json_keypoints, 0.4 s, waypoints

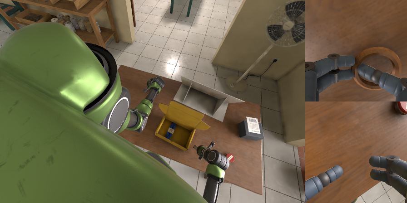R 382 -129 825, 22 -25 -94, -1 -97 25, 40, tips 0 -29 129, 12 27 130, -12 28 130. L 499 462 798, 0 0 -100, 16 99 0, 4, tips 0 11 128, 12 -10 130, -12 -9 130. Base. Camera 80 47 1725, 35 34 -88, 70 -72 0
{"right": {"points": [355.3, -99.2, 938.4, 382.2, -100.0, 817.8, 381.6, -157.7, 832.7], "thumb": [0.0, -28.8, 129.3], "index": [11.5, 27.5, 130.3], "middle": [-11.5, 28.3, 130.5]}, "left": {"points": [499.3, 462.1, 918.2, 501.1, 474.1, 798.2, 497.3, 450.7, 798.2], "thumb": [0.0, 11.2, 127.6], "index": [11.5, -9.8, 130.2], "middle": [-11.5, -9.5, 129.8]}, "base": [0.0, 0.0, 0.000]}

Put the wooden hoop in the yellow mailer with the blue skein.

{"right": {"points": [355.1, -99.6, 938.2, 382.3, -100.0, 817.4, 381.6, -158.7, 832.7], "thumb": [0.0, -28.9, 128.8], "index": [11.5, 27.7, 129.8], "middle": [-11.5, 28.9, 130.4]}, "left": {"points": [463.2, 427.2, 1018.2, 464.9, 437.4, 898.2, 461.7, 417.7, 898.2], "thumb": [0.0, 3.8, 123.3], "index": [11.5, -3.5, 127.0], "middle": [-11.5, -3.5, 126.6]}, "base": [-0.3, 0.2, 0.000]}
